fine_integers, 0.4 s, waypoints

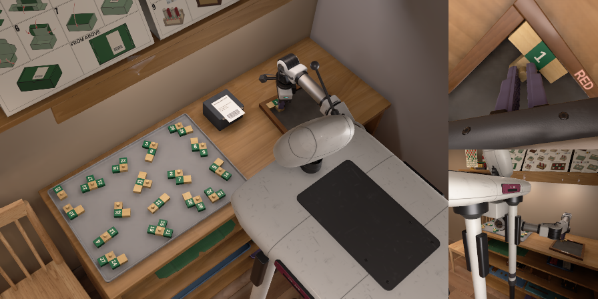R 639 -406 37, 0 0 -100, 82 -57 0, 11. Base. Camera -222 616 1593, 44 -37 -82, -62 -78 3
63899,-40577,3660,-27844,-14468,-53,1064,0,0,0

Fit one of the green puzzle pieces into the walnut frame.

63898,-40569,3661,-27841,-14467,-54,3064,21,29,1
